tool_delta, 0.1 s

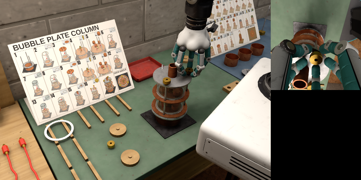R 178 461 732, 0 100 0, -25 0 -97, 34, tips 0 -25 146, 24 -8 146, 15 20 146, -15 20 146, -24 -8 146. Base. Camera 679, 0 60 80, 100 0 0

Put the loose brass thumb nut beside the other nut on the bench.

R500500500500500500492t500503500i496502500m498498500r501498500l504501500
